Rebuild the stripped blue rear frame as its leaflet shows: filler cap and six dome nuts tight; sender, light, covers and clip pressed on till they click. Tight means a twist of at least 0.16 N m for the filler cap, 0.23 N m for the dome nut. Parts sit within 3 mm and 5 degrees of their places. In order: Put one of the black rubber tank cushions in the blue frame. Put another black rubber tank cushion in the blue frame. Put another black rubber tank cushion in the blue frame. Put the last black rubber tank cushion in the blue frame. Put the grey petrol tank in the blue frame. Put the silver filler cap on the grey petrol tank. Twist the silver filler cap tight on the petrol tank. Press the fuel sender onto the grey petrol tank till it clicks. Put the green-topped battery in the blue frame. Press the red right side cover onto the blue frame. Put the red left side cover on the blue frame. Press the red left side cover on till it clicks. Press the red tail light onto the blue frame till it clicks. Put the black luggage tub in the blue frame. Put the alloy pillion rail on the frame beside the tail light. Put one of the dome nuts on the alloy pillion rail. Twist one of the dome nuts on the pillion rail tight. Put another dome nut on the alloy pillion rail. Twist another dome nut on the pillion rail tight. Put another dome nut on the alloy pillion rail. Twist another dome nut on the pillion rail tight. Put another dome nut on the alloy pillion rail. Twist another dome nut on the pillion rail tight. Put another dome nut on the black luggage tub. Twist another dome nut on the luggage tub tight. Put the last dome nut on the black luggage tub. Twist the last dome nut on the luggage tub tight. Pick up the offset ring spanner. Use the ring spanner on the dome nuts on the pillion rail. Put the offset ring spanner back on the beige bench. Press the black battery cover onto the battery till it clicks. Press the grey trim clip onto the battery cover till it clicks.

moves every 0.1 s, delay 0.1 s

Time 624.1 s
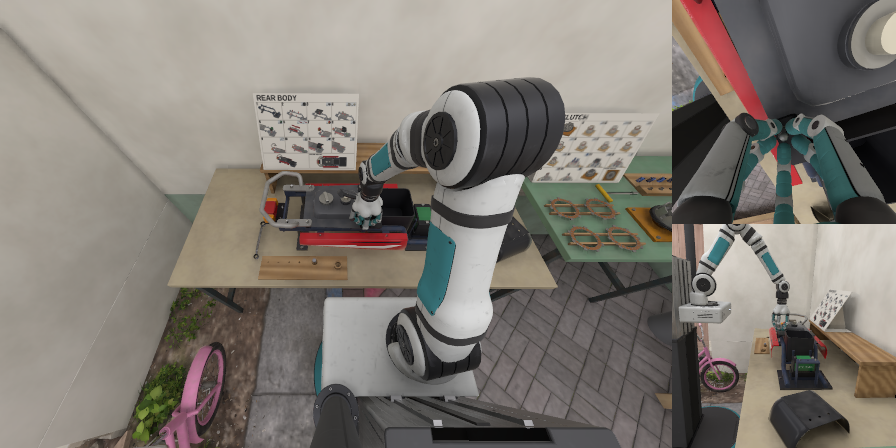C557 R527677369500600500594500533020t500482646i517495647m510515646r490514646l483494646e539538303 E500557

R501499499500447500500
R501499499500447500500
R501499499500448500500
R501500499500448500500
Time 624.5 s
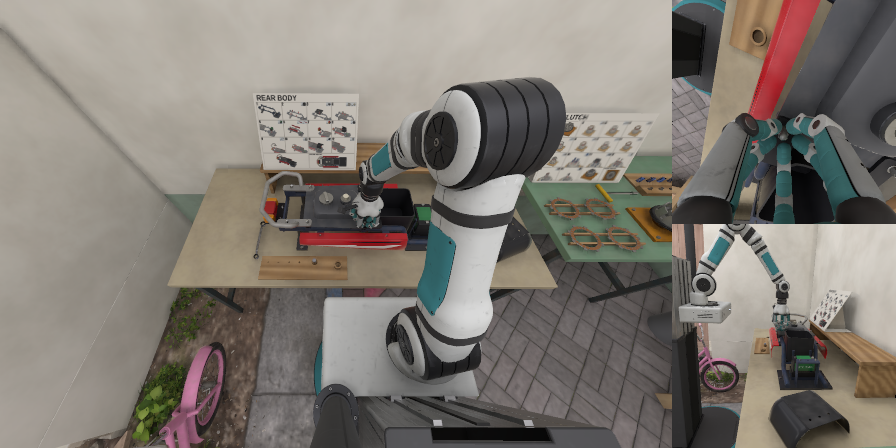C557 R527677369500600500544500590020t500482647i517495647m511515646r490514646l483494646e539538303 E500557

R501500499500448500500
R501499499500448500500
R501498499500448500500
R501499499500448500500
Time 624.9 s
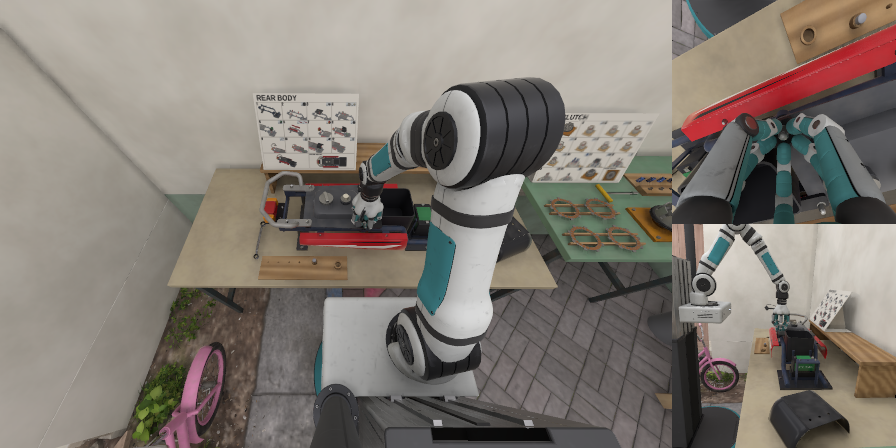C557 R527677369500600500460500592020t500482647i517495647m511515646r490514646l483494646e539538303 E500557

R501499499500448500500
R501499499500448500500
R501499499500448500500
R501499499500448500500
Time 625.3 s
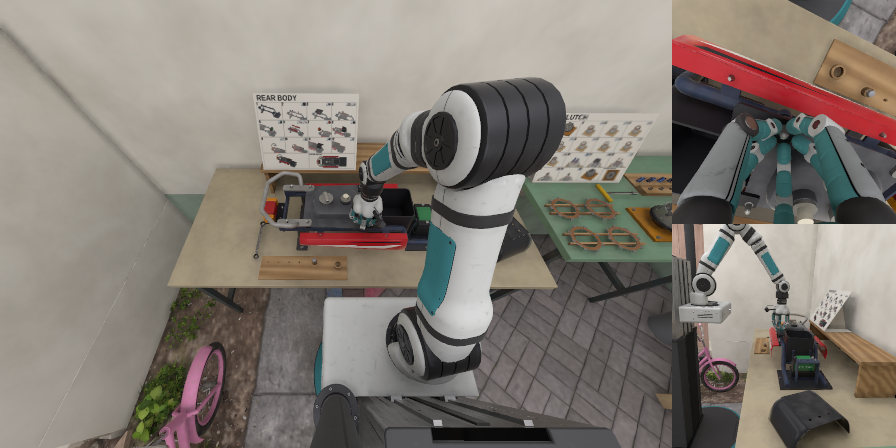C557 R527677369500600500412500547020t500482647i517495647m511515646r490514646l483494646e539538303 E500557

R501499499500448500500
R501499499500448500500
R501499499500448500500
R501499499500448500500
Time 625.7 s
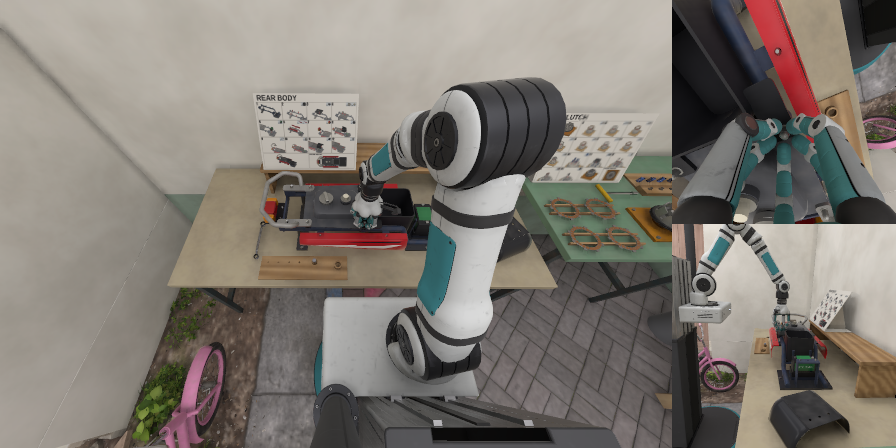C557 R527677369500600500407500463020t500482647i517495647m511515646r490514646l483494646e539538303 E500557

R501500499500448500500
R501500499500448500500
R501502499500448500500
R501502499500454500500
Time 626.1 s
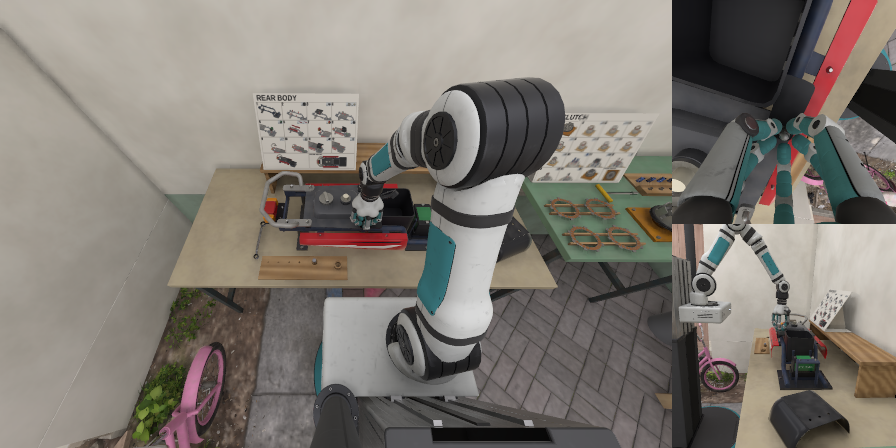C557 R527677369500600500459500409020t500482647i517495647m511515646r490514646l483494646e539538303 E500557

R501501499500473500500
hold
hold
R501499499500500501500t500501500i499500500
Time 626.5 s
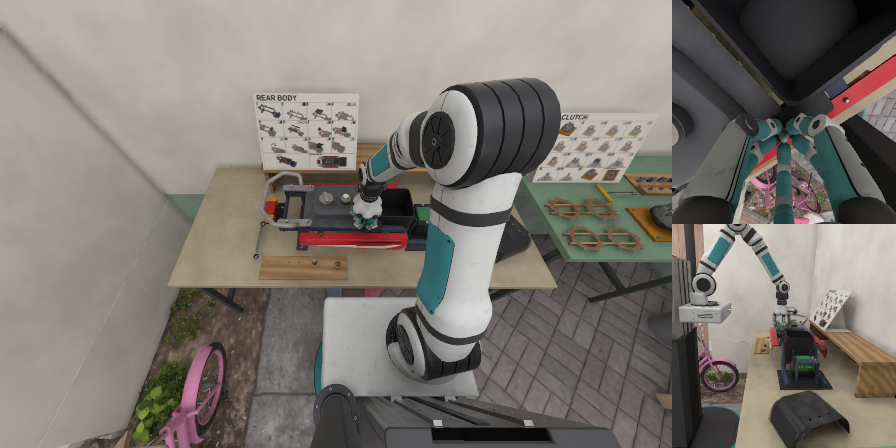C557 R527678369501600500491500400020t500482647i517495647m511515646r490514646l483494646e539538304 E500557

Rt500504500i496501500m498497500r502497500l504501500
Rt500505500i495501500
Rt500505500i495501500m498496500r503496500l505502500
Rt500505500i495502500m497496500r503496500l505502500
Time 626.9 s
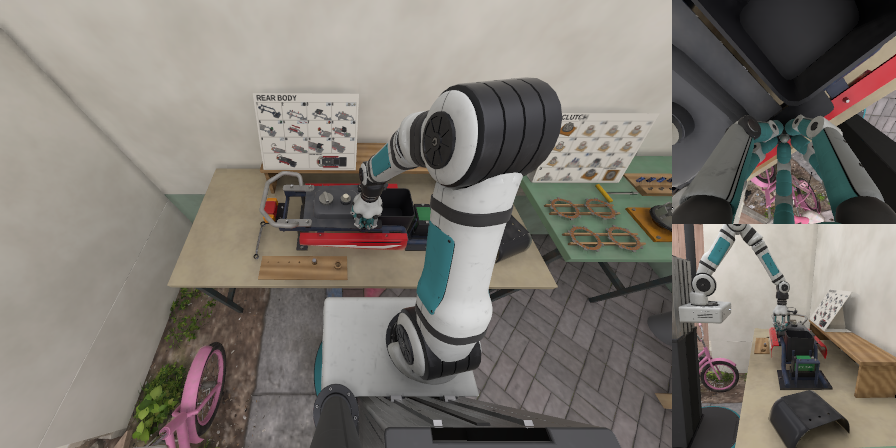C557 R527678369500600500491500400015t500485647i515495647m509513646r491513646l485495647e539538304 E500557

Ri499500500m497496500r503496500l505502500
Rt500500499m500500499r500500499l506502500
Rt500505497i493502496m497495496r503495496l506502496
Rt500509495i487504493m493490493r507491493l511503492
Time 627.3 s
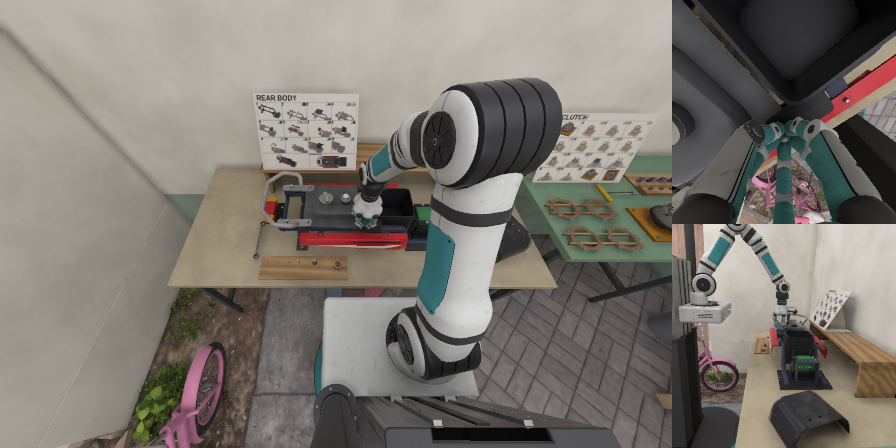C557 R527678369500600500491500400011t500487648i513496648m508512647r492511647l488496648e539538304 E500557

Ri487505492
R501499498500501500500
R501499499500516500500i488504493
R501499499500537500500m494490494
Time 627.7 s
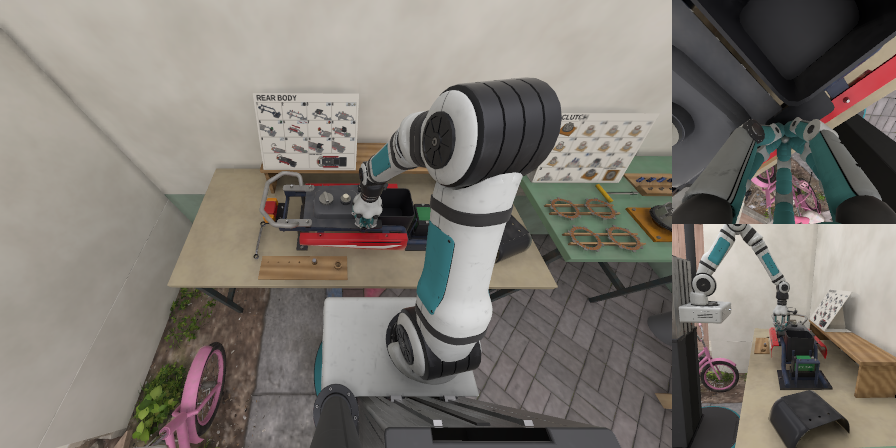C557 R527678369500600500488500401008t500489647i512496647m507511646r493510646l489497646e539538304 E500557

R501499499500550500500t500510495i486505492m493488493r507490494l512504493
R501499499500553500500t500511494i485506491m492487492r508489493l514504492
R501499499500553500500i484507490m492487491r509488492l515504491
R501499499500552500500
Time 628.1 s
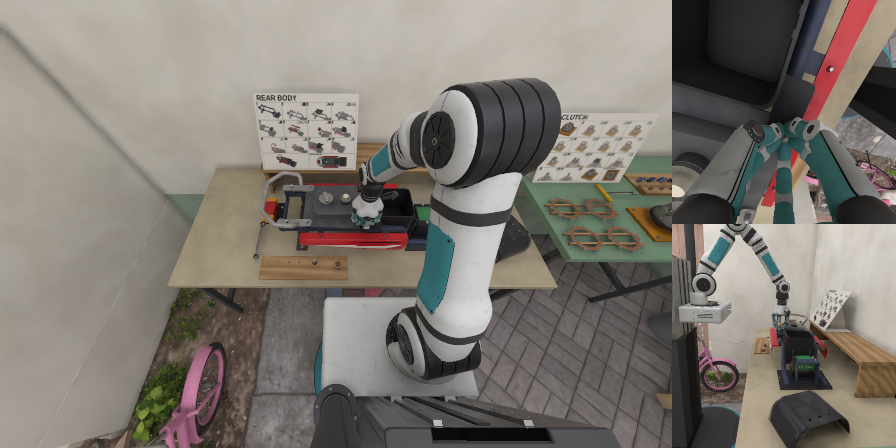C557 R527678369500600500426500433008t500489647i512495647m507511646r493509646l490497646e539538304 E500557

R501499499500552500500m492486491l514504491
R500499499500552500500
R500499499500553500500
R500499499500553500500
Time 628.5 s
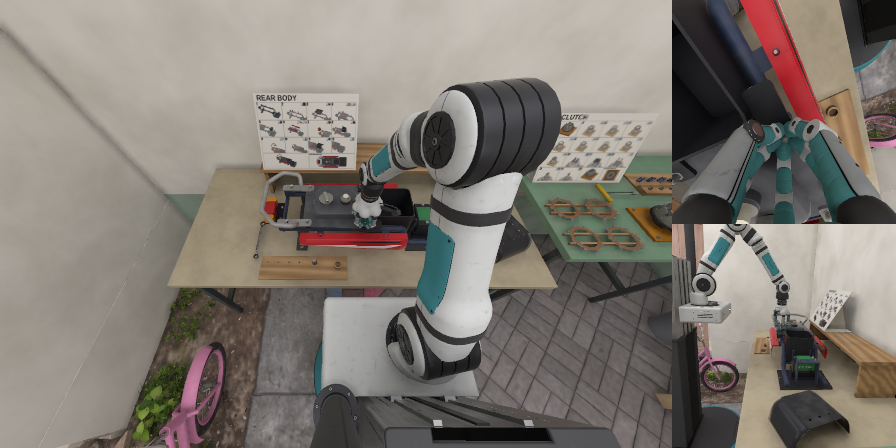C557 R528678369500600500400500494007t500489647i512495647m507510646r493509646l490497646e539538304 E500557

R500499499500552500500
R500499499500552500500
R500499499500552500500
R500499500500552500500
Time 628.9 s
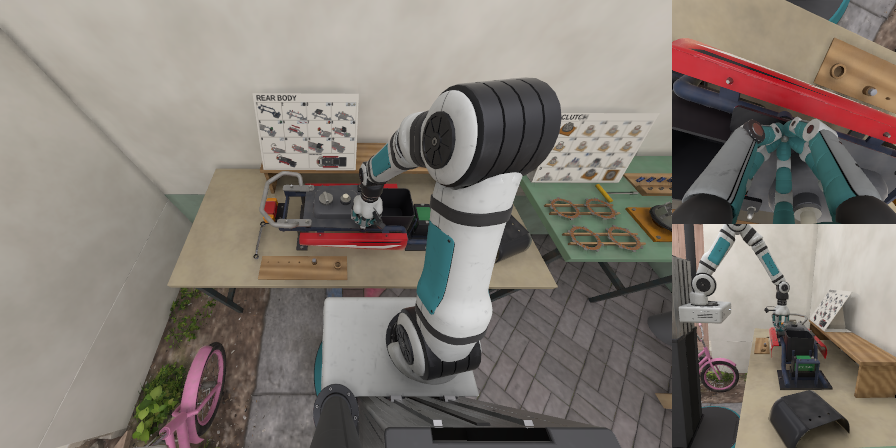C557 R528678369500600500431500572007t500489647i512495647m507510646r493509646l490496646e539538304 E500557

R500499500501552500500t500511493i485509490m494486491r509490492
R500499500501552500500
R500499500500552500500
R500499500500552500500
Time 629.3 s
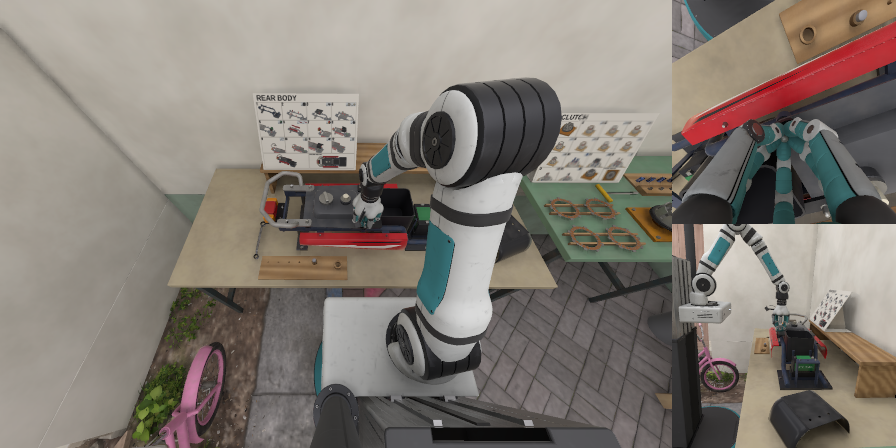C557 R528678369500600500500500600007t500489647i512496647m507510646r493509646l490497646e539538304 E500557

R500499500501552500500
R500499500501552500500
R500499501500553500500
R500499501500553500500
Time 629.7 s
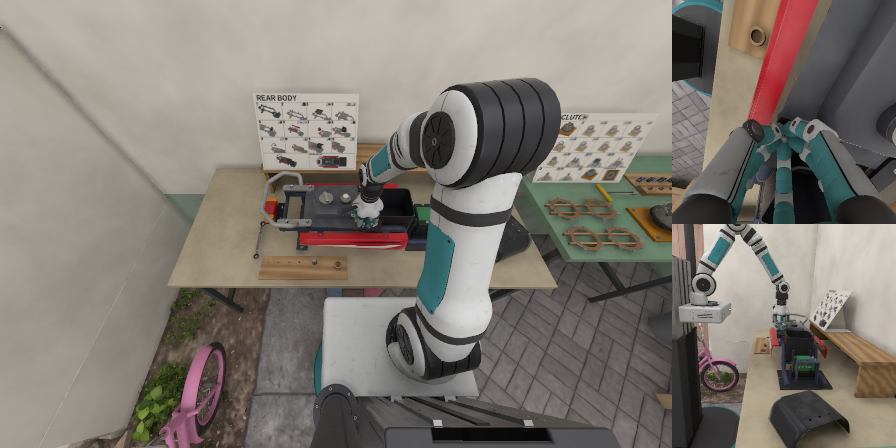C557 R528678369500600500570500572007t500489646i512496647m507510646r493509646l490497646e539538304 E500557

R501499501501552500500
R501499501501552500500
R501499501501552500500
R501499501501552500500
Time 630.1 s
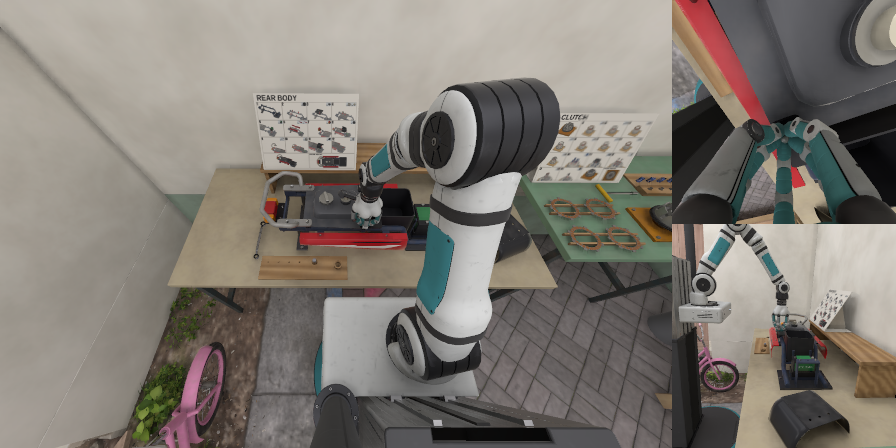C557 R528678369500600499599500512007t500489646i512496647m507510646r493509646l490497646e539538304 E500557

R501499500501552500500
R501499500500552500500
R501499500500552500500
R502499500501550500500
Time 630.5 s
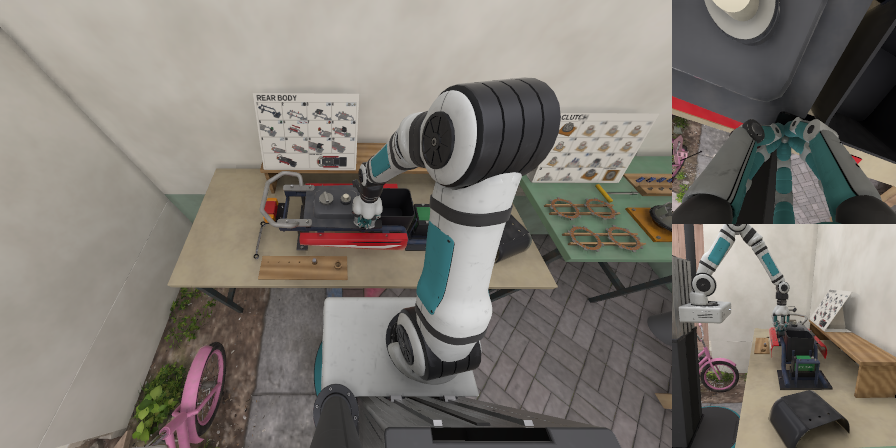C557 R527679369500600499574499432007t500489646i512496647m507510646r493509646l490497646e539538304 E500557

R502499500501533500500
R502499500500513500500
hold
hold
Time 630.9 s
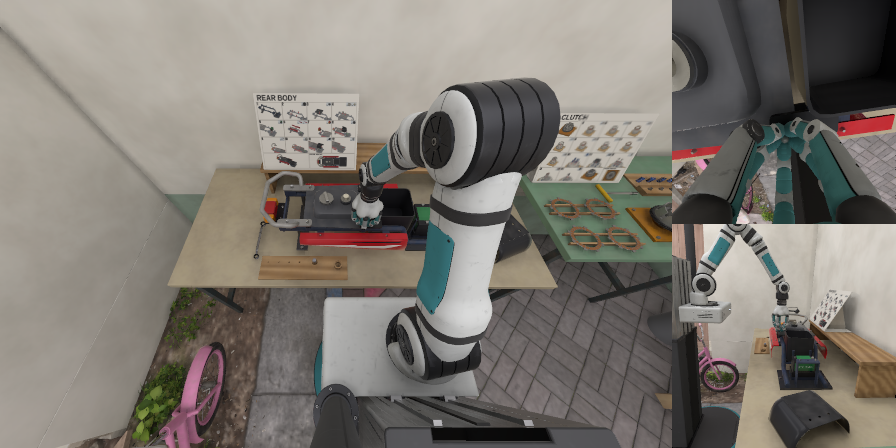C557 R528679369500600500542500409007t500489646i512496647m507510646r493509646l490497646e539538304 E500557

R501499499500500500500m494485491
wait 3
R501499499500500500500
hold
hold
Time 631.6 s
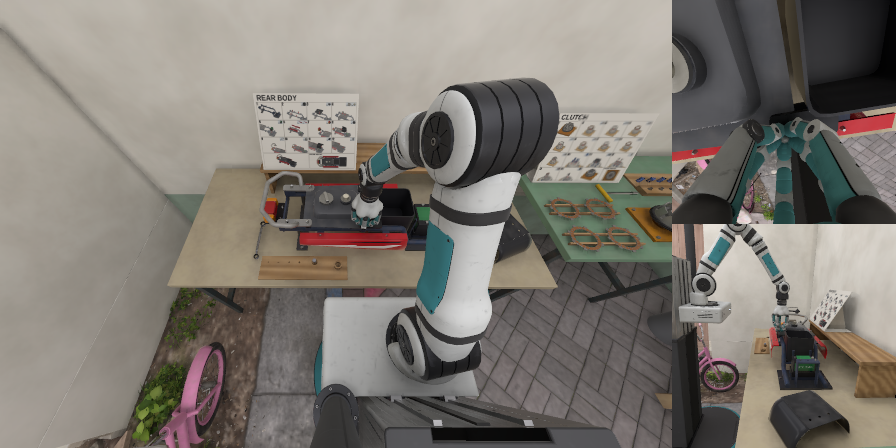C557 R527679369500600499541499409007t500489646i512496647m508510646r493509646l490497646e539538304 E500557

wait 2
Rt500505497i492504495m497492495r504495496l507502495
R502498499501499500500t500499500i499500500m500499500r500499500l501500500
R502497499501498500500i501500500m500501500r500501500l499500500
Rm500501500r500501500
R501497500t500500499i501500499m501501499l500500499
R501497500500496501500t500499499r500501499l500500499
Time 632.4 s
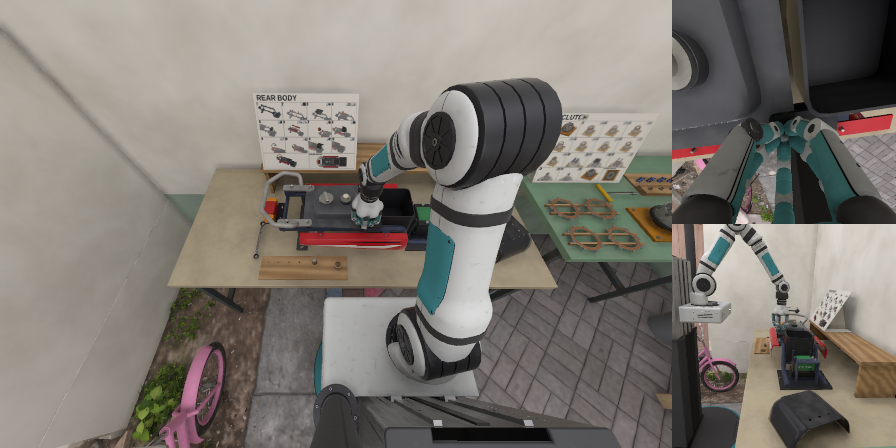C557 R528678369501600500543500410012t500487647i514495647m508512647r492511647l488496647e539538303 E500557

R501497499500478501500t500495499i504499499m503503499r498504499l496498499
R501499499500459500500t500495500i504499500m502503500r497504499l494498499
R501499499500449500500i503499500r497503500l495498500
R501499499500448500500m500501501r499501501l498499501
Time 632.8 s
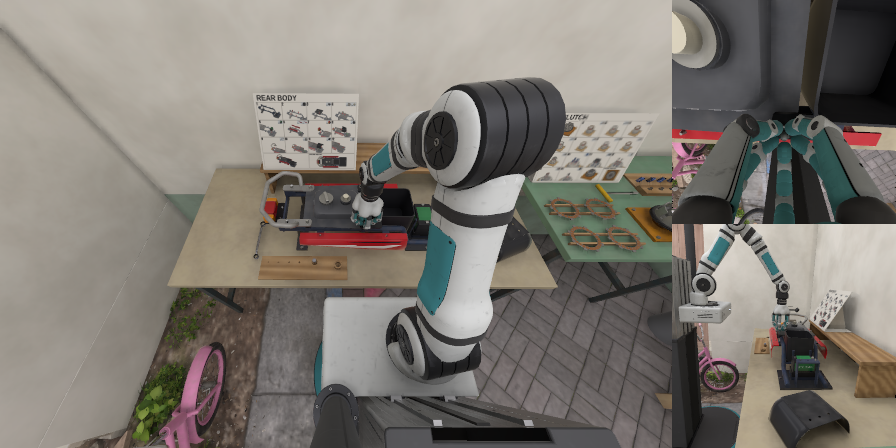C557 R527677369500600500568500427018t500483646i516495646m510514646r491514646l485495646e539538303 E500557

R501499499500448500500
R501499499500448500500
R501499499500448500500
R501499499500448500500
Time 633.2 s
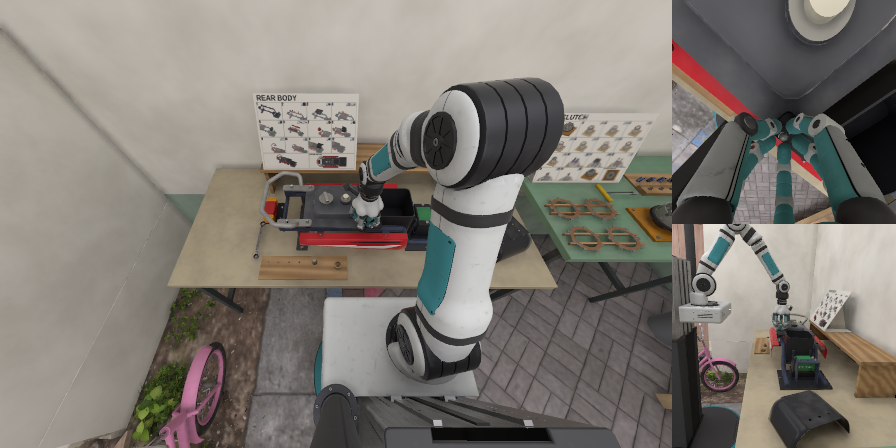C557 R527677369500600500600500495020t500482646i517494646m510515647r490515647l483494647e539538303 E500557

R501500499500448500500
R501500499500448500500
R501499499500448500500
R501499499500448500500
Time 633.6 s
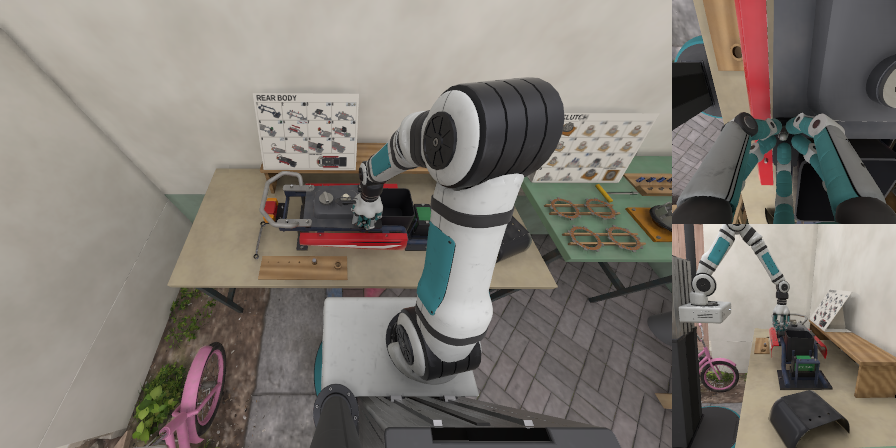C557 R528678369500600500575500566020t500482646i517494646m510515647r490515647l483494647e539538303 E500557

R501499499500448500500
R501499499499447500500
R501499499499447500500
R501499499500448500500
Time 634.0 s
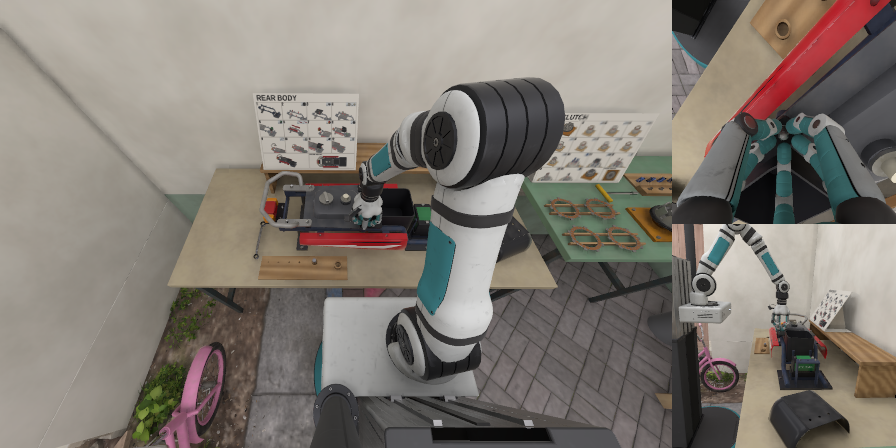C557 R528677369500600500507500600020t500482646i517494646m510515647r490515647l483494647e539538303 E500557

R501499499500448501500
R501499499500448500500
R501499499500448500500
R501499499500448500500
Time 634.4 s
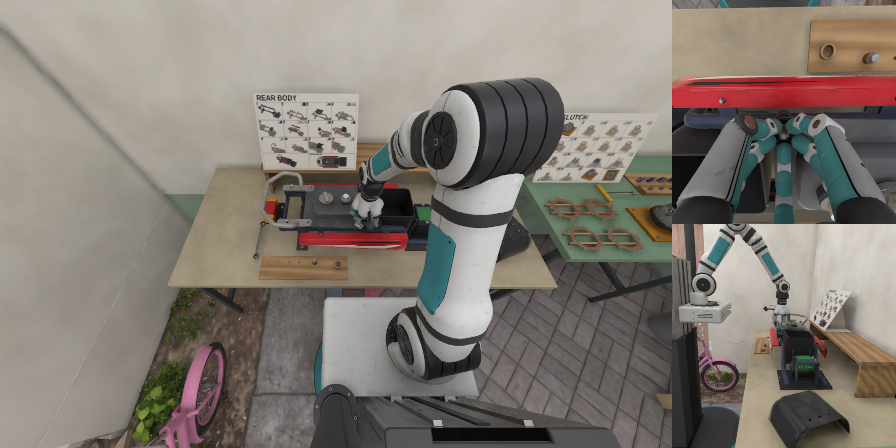C557 R528677369500600500436500577020t500482646i517494646m510515647r490515647l483494647e539538303 E500557

R501499499500448500500
R501499499500448500500
R501499499500448500500
R501499499500448500500
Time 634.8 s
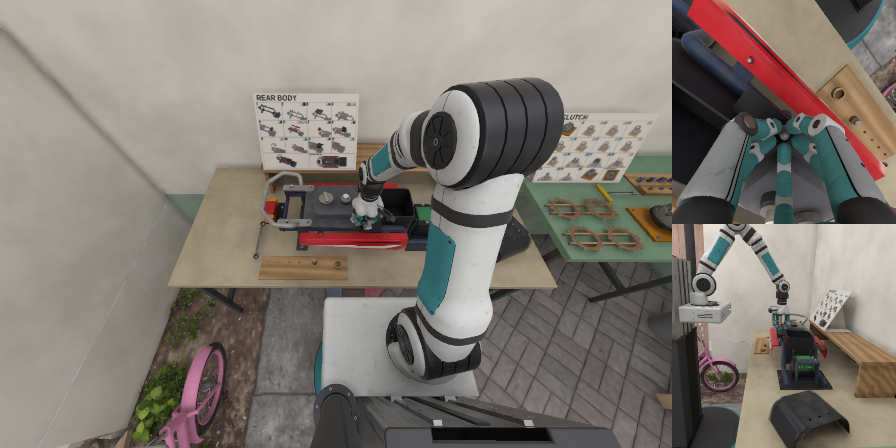C557 R528677369500600500401500510020t500482646i517494646m510515647r490515647l483494647e539538303 E500557

R501499499500448500500
R501499499500448500500
R501499499500448501500
R501500499500448501500
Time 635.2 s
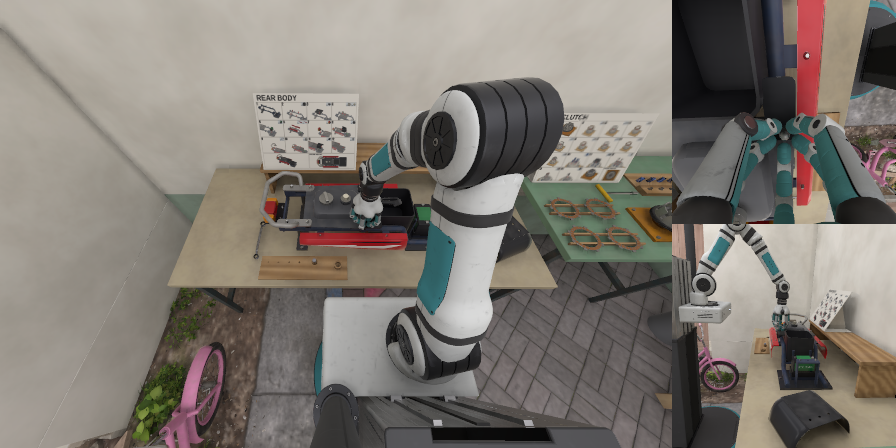C557 R528677369501600500421500438020t500482646i517494646m510515647r490515647l483494647e539538303 E500557

R501502499500448500500
R501503499500454500500
R500501499500473500500
hold
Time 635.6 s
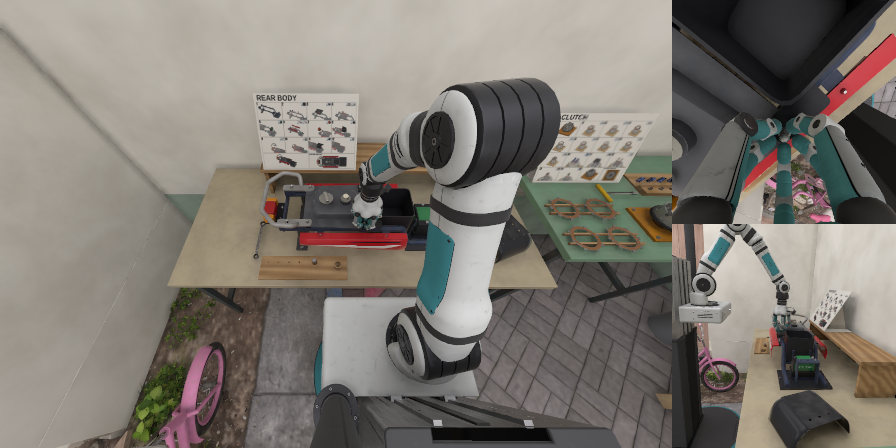C557 R528678369500600499483500401020t500482646i517494646m510515647r490515647l483494647e539538304 E500557

hold
hold
Rt500502500i498501500m499497500r501498500l502501500
Rt500504500i496502500m497495500r503496500l505502500
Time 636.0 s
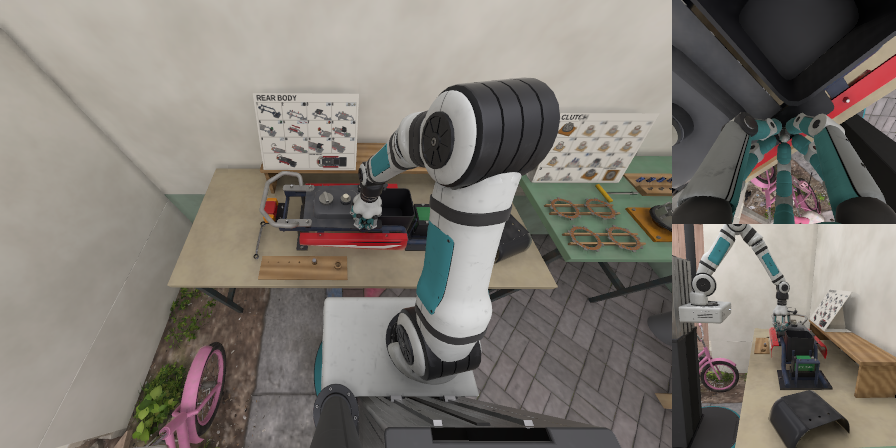C557 R527678369500600500491500400020t500482646i517494646m510515647r490515647l483494647e539538304 E500557

Rt500504500i496502500r503496500l505502500
Rt500504501i495501500m497495500r503495500l505502500
Rt500504501i495501500m499499500r503495500l506502500
Rt500505500i495501500r500499499l501500499
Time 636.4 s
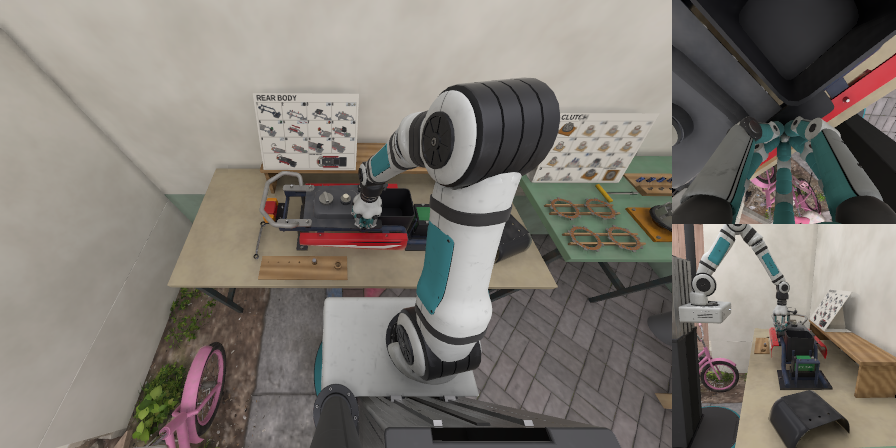C557 R527678369500600500491500400011t500487647i513496647m508511648r492511648l488496648e539538304 E500557

Rt500502498i497501498m496496497r503496497l504501497
Rt500506496i491503494m492490494r507491494l510503494
R501500499t500508495i488504492m491487492r509488492l514504493
Ri489503494m492489493l512504494
R501499499501506500500t500507496i490503494l511505493
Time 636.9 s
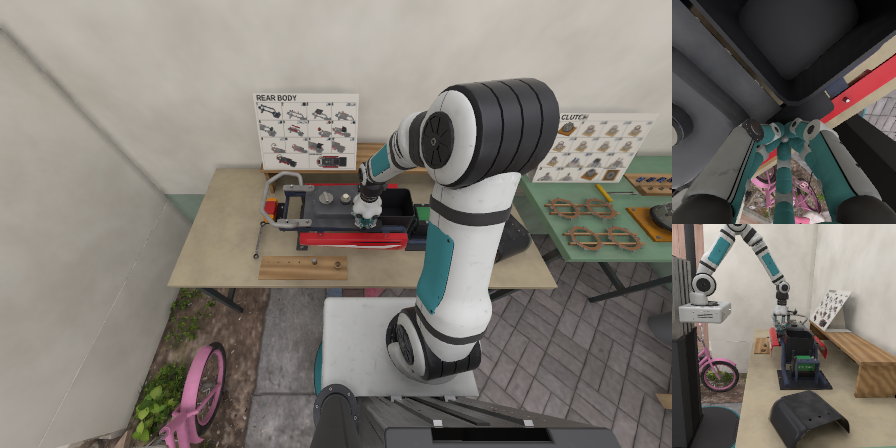C557 R527678369500600499491500400009t500488647i512496647m508510647r493510647l489496647e539538304 E500557

R501499499501525500500l510506493
R501499499500543500500
R501499499500551500500t500507496i489505493m490490492l511505493
R501499499500552500500t500508495i488506492m489489491r508487491l513505492
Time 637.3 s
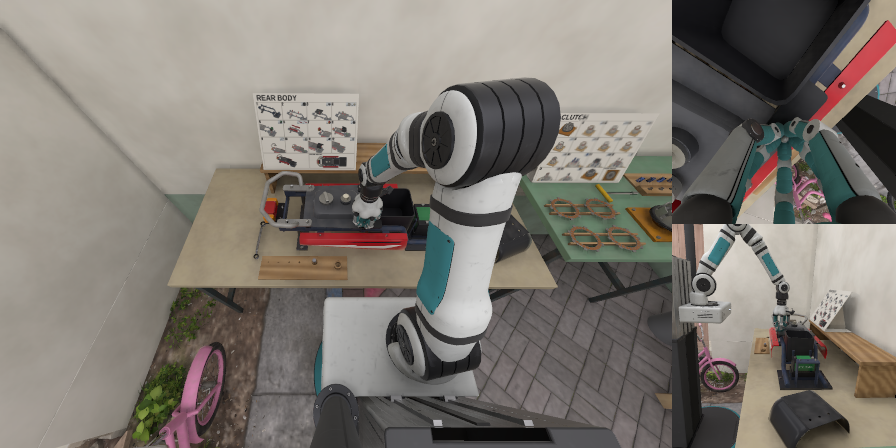C557 R527678369500600500450500414008t500488646i511495647m509509647r493510647l489497647e539538304 E500557

R501499499501552500500t500509494i486507491m487488490r509486490l514506491
R501499499500552500500t500510494l515506490
R501499499500552500500r509486490
R500499499500552500500
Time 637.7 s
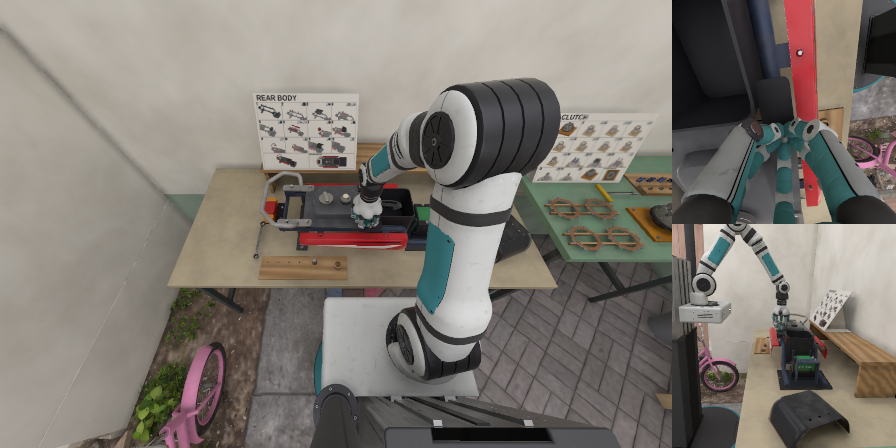C557 R527679369500600500407500464008t500489646i511495646m508509647r493510647l489496647e539538304 E500557

R500499499501552500500i486507491
R500499499501553500500
R500499499500553500500
R500499499500552500500
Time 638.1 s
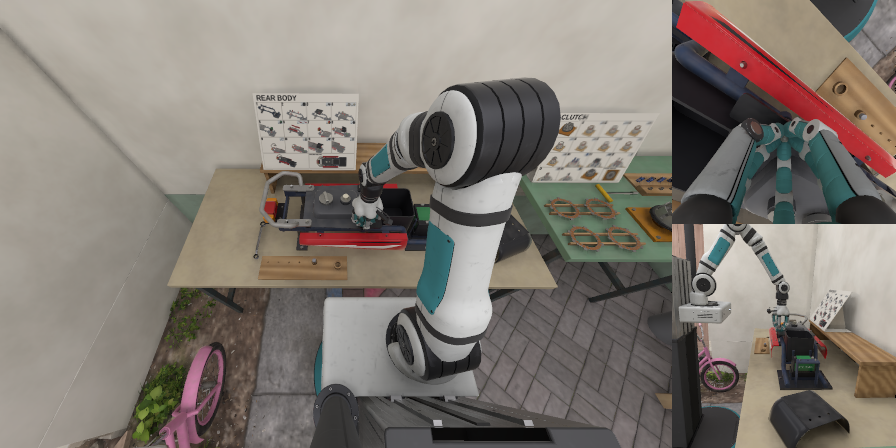C557 R527679369500600500408500539008t500488646i511495646m508509647r493510647l490496647e539538304 E500557

R500499499500552500500
R500499499500552500500i487508491m486489490
R500499499500552501500
R500499499501552500500
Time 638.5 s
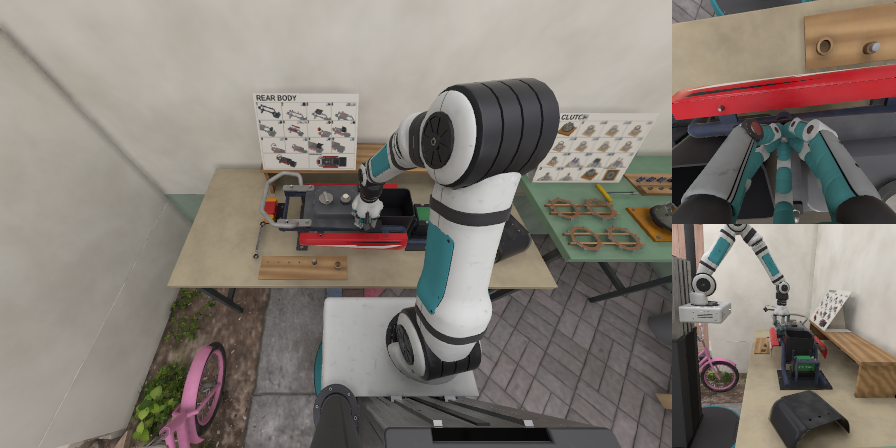C557 R527679369501600500461501592008t500489646i511496646m508509647r493510647l489496647e539538304 E500557

R500499500501552500500
R500499500500552500500
R501499500500553501500
R500499500500553500500
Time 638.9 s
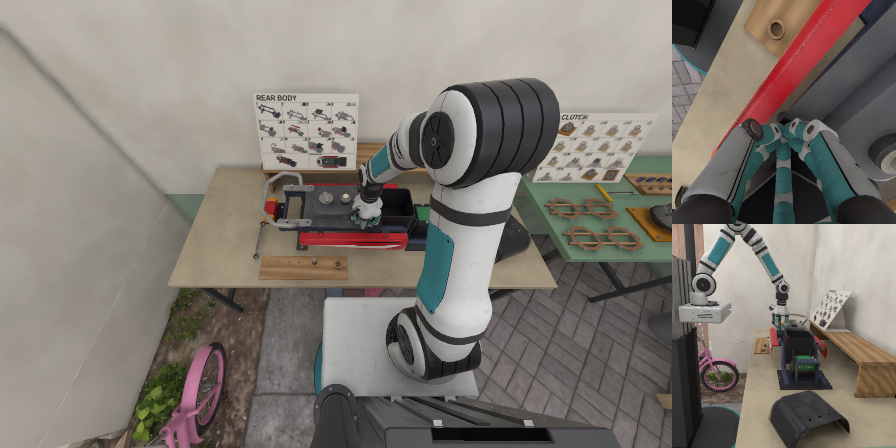C557 R527679369500600500536500593008t500489646i511496646m507509647r492510647l489496647e539538304 E500557

R500499500500552500500
R501499500501552500500
R501499499501552500500
R501499499500552500500
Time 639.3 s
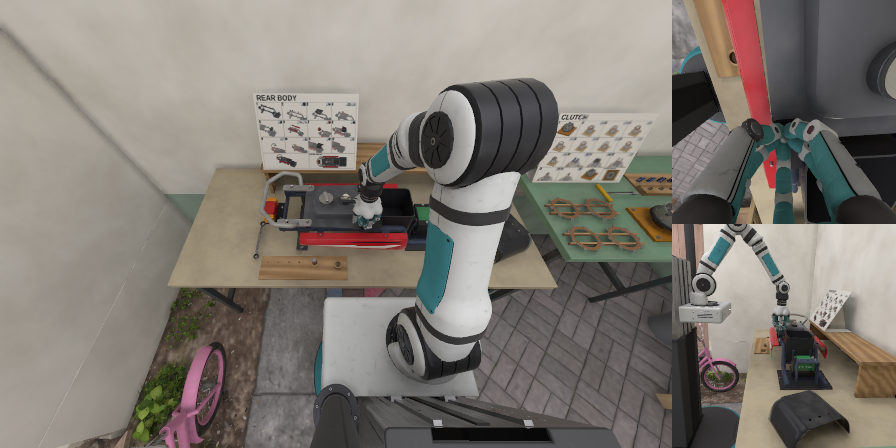C557 R527679369501600500595500533008t500489646i511497646m507510647r492510647l489496647e539538304 E500557

R501499500500552500500t500509495l515508490
R501499499501552500500
R501499499501552500500
R501499499500552500500
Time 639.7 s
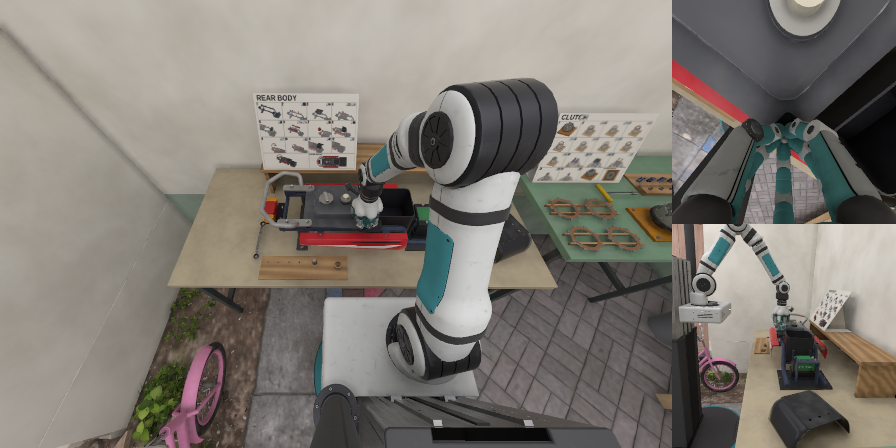C557 R527679369501600500594499467008t500489646i511497646m507510647r492510647l489496647e539538304 E500557

R501499499500553500500
R501499499501545500500
R501499499501524500500
R501499499500507500500
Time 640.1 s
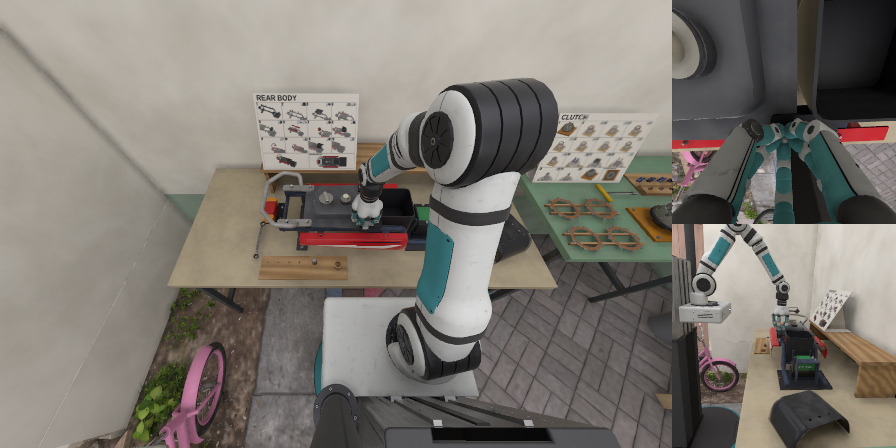C557 R527679369500600500544500410008t500489646i511497646m507510647r492510647l489496647e539538304 E500557

hold
Rt500508495m487487489r511486489l514508490
Rt500505497i492504495m492492494r507491494l509505494
Rt500501499i499501499m499499499r501498499l502501499
R501498499t500499500i501500500m500501500r499500500l499500500
R501497499r499500500
